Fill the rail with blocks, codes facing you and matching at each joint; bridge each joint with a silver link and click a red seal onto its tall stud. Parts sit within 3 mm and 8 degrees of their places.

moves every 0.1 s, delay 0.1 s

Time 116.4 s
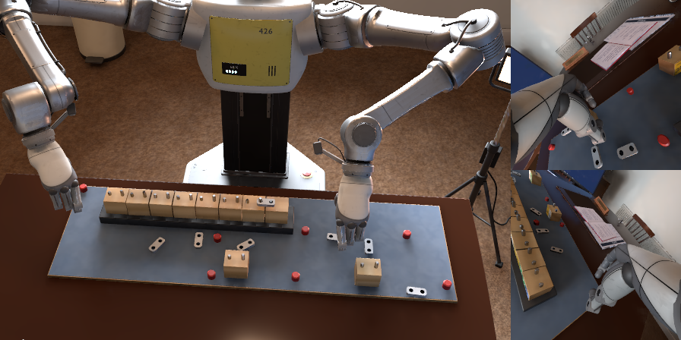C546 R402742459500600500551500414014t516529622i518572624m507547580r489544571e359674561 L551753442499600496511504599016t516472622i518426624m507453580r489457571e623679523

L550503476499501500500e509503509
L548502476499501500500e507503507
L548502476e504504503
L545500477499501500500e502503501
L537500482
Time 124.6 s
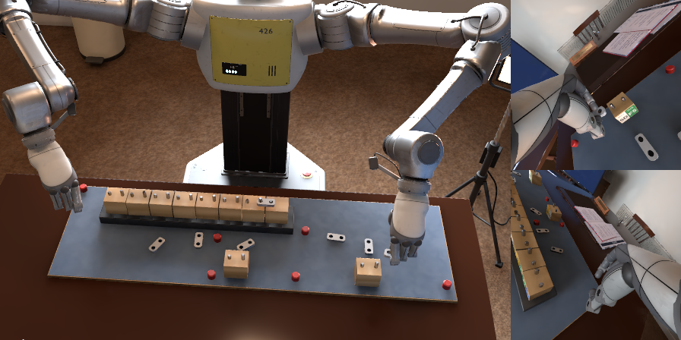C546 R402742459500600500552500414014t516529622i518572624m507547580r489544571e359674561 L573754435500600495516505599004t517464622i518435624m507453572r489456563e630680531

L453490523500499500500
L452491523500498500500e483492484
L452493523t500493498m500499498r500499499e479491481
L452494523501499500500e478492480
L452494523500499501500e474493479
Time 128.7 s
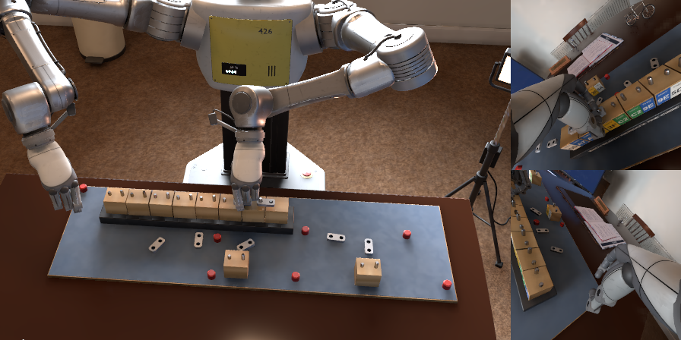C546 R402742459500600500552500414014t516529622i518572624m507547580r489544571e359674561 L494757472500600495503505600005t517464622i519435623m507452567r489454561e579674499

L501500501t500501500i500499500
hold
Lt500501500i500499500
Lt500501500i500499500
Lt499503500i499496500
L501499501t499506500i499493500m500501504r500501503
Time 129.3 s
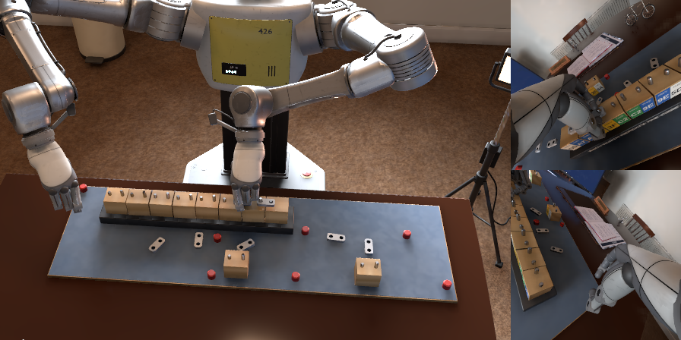C546 R402742459500600500551500414014t516529622i518572624m507547580r489544571e359674561 L494757472500600496503504600008t517466622i518434623m507452567r489454561e579674499

L503496500500501500500t499507500i499492500m500501506r500501506
L513486498500507500500t499506500i499495500m500501506r500501506
L525477495500515500500t500501500i500499500m500500507r500501506e542490518
L542481490500525500500t500498500i500502500m500500507r500501505e566495529
L554490487500533501500r500501504e577506538
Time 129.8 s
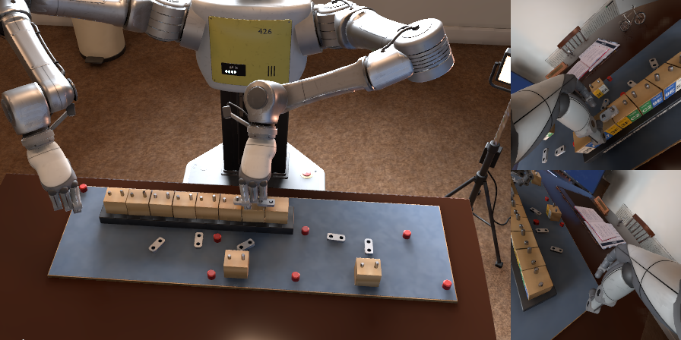C546 R402742459500600500552500414014t516529622i518572624m507547580r489544571e359674561 L501750470500600496519504598017t516473622i517426623m507453576r489456568e588672503

L560498485500536501500e573511543
L559502485500536500500e557504543
L549504487500531500500m500500501e534494534
L538503490500524501500e514486523
L534503491500521501500e505485515
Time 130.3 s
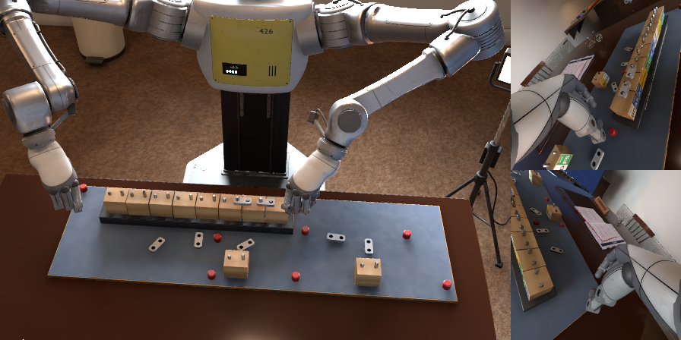C546 R402742459500600500551500414014t516529622i518572624m507547580r489544571e359674561 L529751463497600497572504570014t516471622i518428623m507453580r489456571e620672524

L534503490500520500500e507498509
L534504490500521499500e513519503
L534505492500522499500e517534499
L536505493501524500500e517539498
L543505491501528499500e511538494
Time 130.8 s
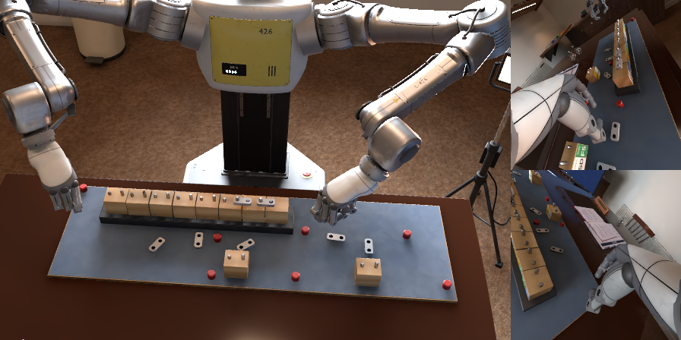C546 R402742459500600500552500414014t516529622i518572624m507547580r489544571e359674561 L547753457496600497593505537014t516471622i518428623m507453580r489456571e627676529

L547506489501531499500e502532488
L541504490501527500500
L529502493501520500500
L516500498501511499500
hold
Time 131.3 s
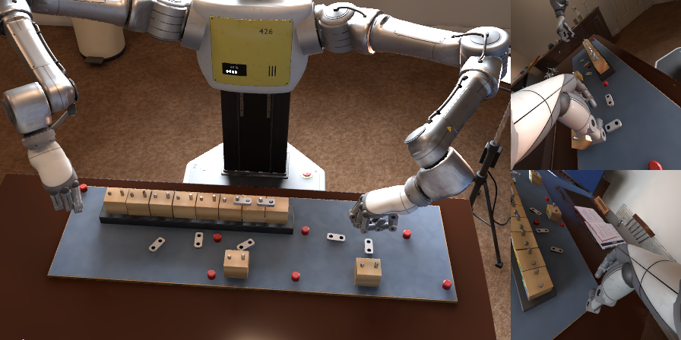C546 R402742459500600500551500414014t516529622i518572624m507547580r489544571e359674561 L567755452494600500600506494014t516471622i518428623m507453580r489456571e630690526

L500499501500501499500
L500500501
hold
hold
L500499501
hold
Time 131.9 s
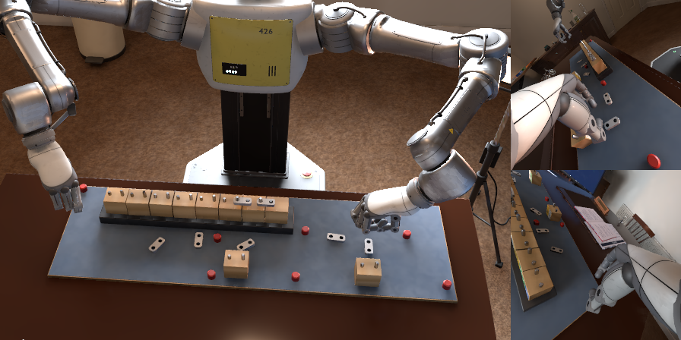C546 R402742459500600500552500414014t516529622i518572624m507547580r489544571e359674561 L568755452495600500600505492014t516471622i518428623m507453580r489456571e629691525

L499499501
hold
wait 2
L500511502
L500524502
L500534501e497513493
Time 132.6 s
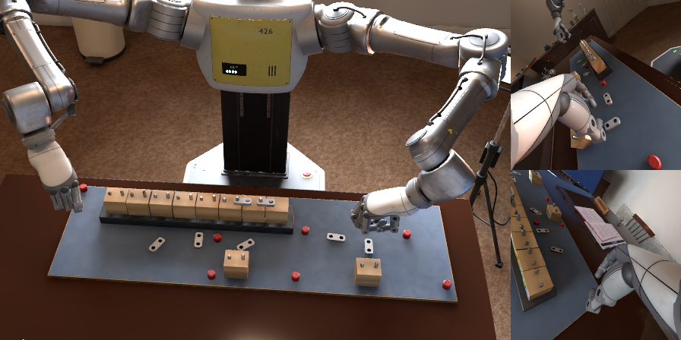C546 R402742459500600500552500414014t516529622i518572624m507547580r489544571e359674561 L567757452495600500600505492014t516471622i518428623m507453580r489456571e629692525

L500536500e496513492
L500530501
L500520502
L500509502
hold
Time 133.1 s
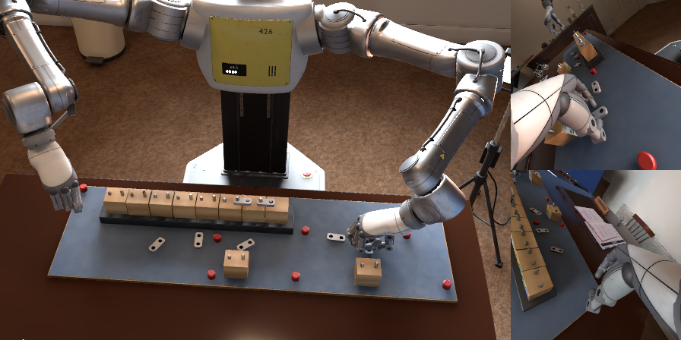C546 R402742459500600500552500414014t516529622i518572624m507547580r489544571e359674561 L567773452495600501600505492014t516471622i518428623m507453580r489456571e629698522

Lt500501501
L500501501t500498500i501503499m500500499r500500499
Lt500495499i501506498m500500496r500500497
Lt500494499i501507498
Lt500494500m500500496r500500497
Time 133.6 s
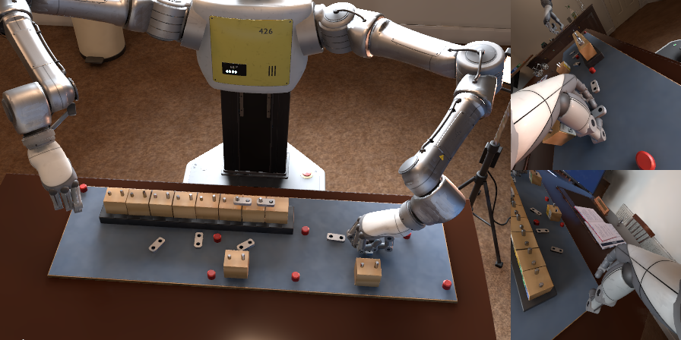C546 R402742459500600500552500414014t516529622i518572624m507547580r489544571e359674561 L568774452496600500600504492011t517469621i518432622m507453578r489456569e629698522

L499500501t500495500i500503500m500500497r500500497
Lt500495500i500503500m500500497r500500497
Lt500495500m500500497r500500497
Lt500495500i501504499m500500497r500499497
Lt500495500m500500497r500499497
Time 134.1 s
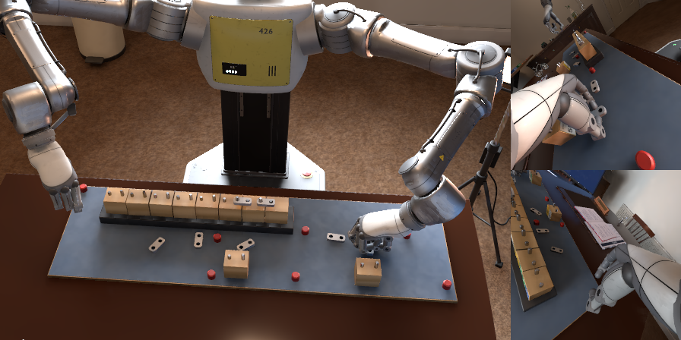C546 R402742459500600500552500414014t516529622i518572624m507547580r489544571e359674561 L568774452496600500600504492006t517466621i519435622m507453573r489456565e629698522

Lt500495499m500500497r500499497
Lt500494499i500504499m500499497
Lt500494499r500499498
L499500501t500495499
Lt500494499m500499499r500498499
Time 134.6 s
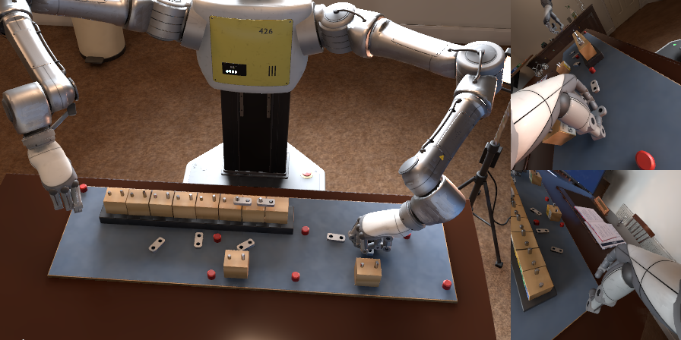C546 R402742459500600500551500414014t516529622i518572624m507547580r489544571e359674561 L568774452496600500600504492006t517465621i519435622m507452568r489454561e629698522

Lt500494499
Lt500494499
hold
L499499501
L499496501
L499492501
L500487501t500494499i501506498
L499483502500499500500
L491476504500494500500
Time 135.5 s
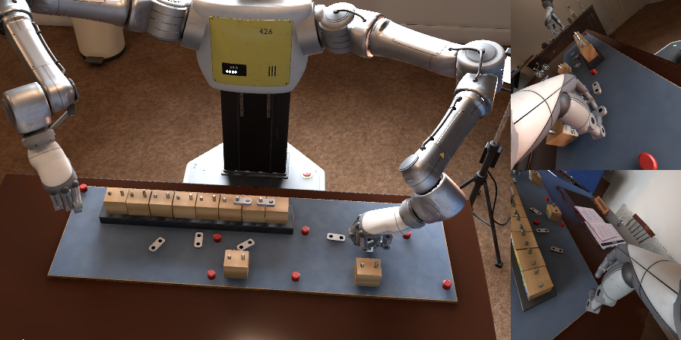C546 R402742459500600500551500414014t516529622i518572624m507547580r489544571e359674561 L567771452495600500600505492006t517465622i519435623m507451568r489453560e629697523

L479471506500489500500
L463471509500481500500e499475507
L451475512500474500500e496470506
L449481514500473500500e492470503
L451485513499475501500e485467498
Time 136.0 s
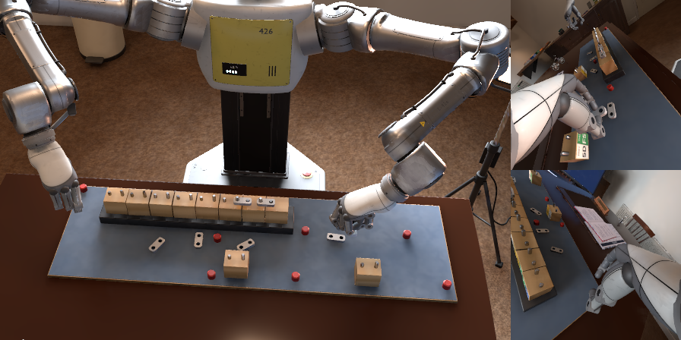C546 R402742459500600500552500414014t516529622i518572624m507547580r489544571e359674561 L553758455496600500598504520006t517465622i519435623m507451568r489453560e629686526

L454488512499476501500
L456490513499477501500
L457492513499478501500e486502485
L453492513500477500500e486518476
L446491513499472501500e472517466
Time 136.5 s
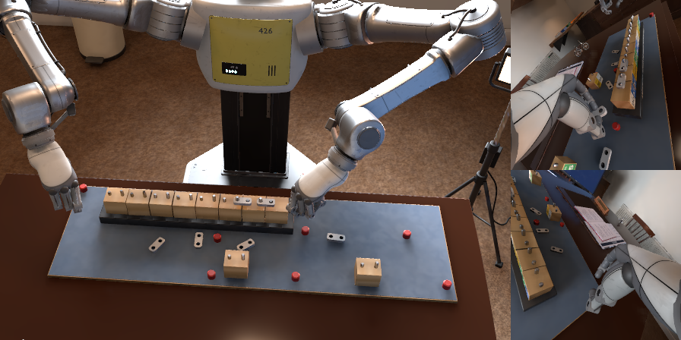C546 R402742459500600500552500414014t516529622i518572624m507547580r489544571e359674561 L528752462497600498580504560006t517465622i519435623m507451568r489453560e621674523

L440490514499469501500e455507460
L438490516499468501500e439498458
L439492516499468501500e426492461
L441494515499469500500e417489468
L451499513499473500500e423493477
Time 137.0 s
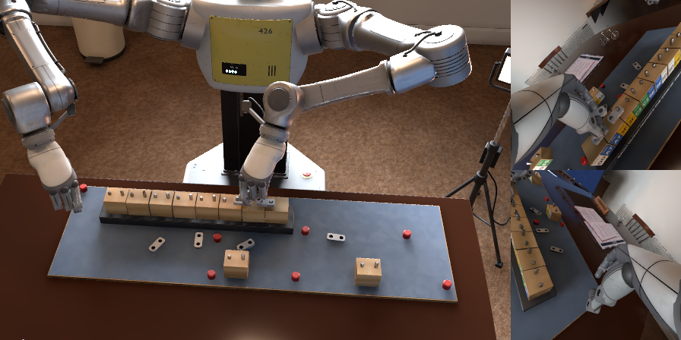C546 R402742459500600500551500414014t516529622i518572624m507547580r489544571e359674561 L498748469498600496537504593006t517465622i519435623m507451568r489453560e595676504

L465504510499481500500e442498486
L480506506500489500500e463500493
L493503503
L500500501500499500500t500494498
hold
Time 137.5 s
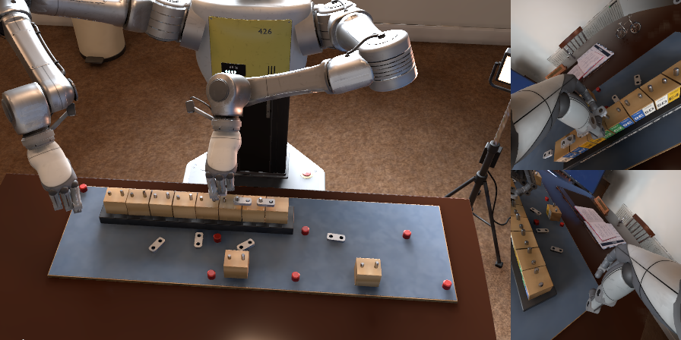C546 R402742459500600500552500414014t516529622i518572624m507547580r489544571e359674561 L481749473500600495507505600006t517465622i519435623m507451568r489453560e569674497

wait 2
Lt500494498
Lt500494498
Lt500494498
Lt500494498
Lt500494498
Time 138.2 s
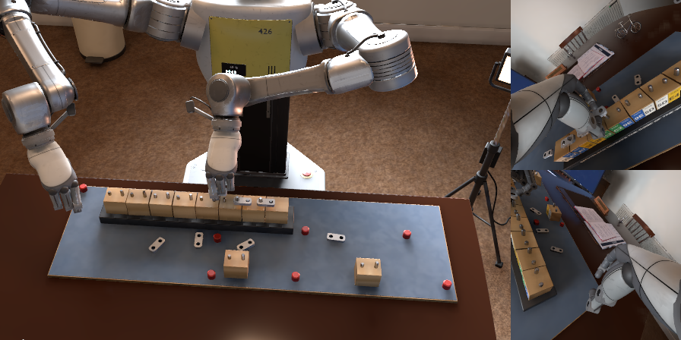C546 R402742459500600500551500414014t516529622i518572624m507547580r489544571e359674561 L481749473500600495507505600006t517465622i519435623m507451568r489453560e569674497

Lt500494498
L502500501t500494498
L502504500t500494498
L502508500t500494498
L502509500t500494498
L501508501t500494498i501506497
L501507501t500494498
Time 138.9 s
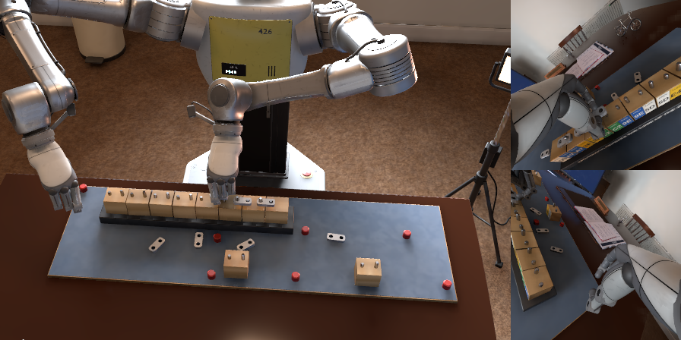C546 R402742459500600500551500414014t516529622i518572624m507547580r489544571e359674561 L481753473500600495507505600006t517465622i519435623m507451568r489453560e569676496

L501508501t500494498
L501508501t500494499
L501507501500499500500t500494499
Lt500494499
L501501501t500494498
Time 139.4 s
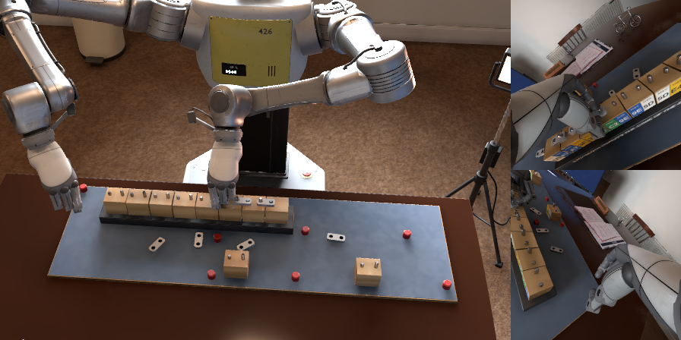C546 R402742459500600500551500414014t516529622i518572624m507547580r489544571e359674561 L481757473500600495506505600006t517465622i519436623m507451568r489453560e569679495

Lt500494498
Lt500494499
Lt499494499i501506498
Lt500495499i501505498
Lt500498500i500502500
L501500501t500501500i500499500
hold
Lt500501500
Lt500501500i500499500
Lt499504500i499497500
L501498501t499505500i499496500
L503495500t499505500
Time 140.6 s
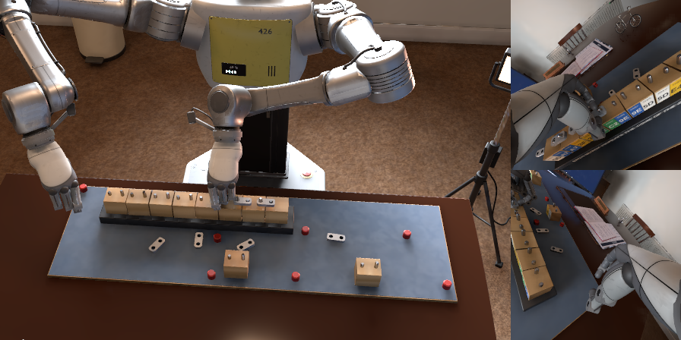C546 R402742459500600500552500414014t516529622i518572624m507547580r489544571e359674561 L481757473500600495506505600008t517466621i518433623m507451568r489453560e568679495

L511486498m500500501r500501501
L522478496500501500500t500500501i500499500m500501506r500502505
L537481494500502500500i500499501r500503507e540488513
L550489491500502500500i500498501m500500506r500503507e551495516
L555497489500502501500m500500506r500501506e555503518
